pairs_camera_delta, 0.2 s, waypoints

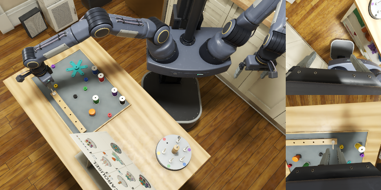R -463 -51 1186, -4 45 89, -70 -65 30, 22. L 471 -87 1067, -5 45 89, -100 -1 -4, 110. Base. Camera 1185, 5 -45 -89

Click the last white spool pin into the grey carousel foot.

R: position x=-1 y=+16 z=+31 | L: position x=+0 y=+0 z=+0 | base forward=+0 left=+0 turn_left=+0.0
